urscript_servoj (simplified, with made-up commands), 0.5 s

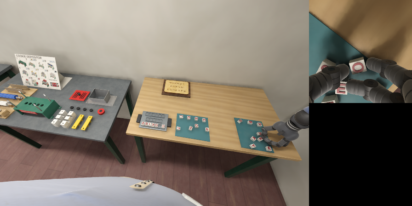R joints 95 63 -123 97 -62 -1 -102, 685 -553 27, -1 0 -100, -71 -70 1, 11, tips 0 -30 176, 15 18 178, -15 -11 160. Torso joints 867. Base. Camera 129 17 798, 60 22 -77, 34 -94 -1
servoj([1.6498, 1.0996, -2.1393, 1.6874, -1.0831, -0.0247, -1.7723])
rq_move(236)
set_thumb([0.000, -0.030, 0.176])
set_index([0.015, 0.018, 0.178])
set_middle([-0.015, -0.011, 0.160])
set_torso([0.867])
set_base([0.000, 0.000, 0.0000])

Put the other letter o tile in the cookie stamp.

rq_move(248)
set_thumb([0.000, -0.025, 0.178])
set_index([0.015, 0.012, 0.177])
set_base([0.000, 0.000, 0.0001])
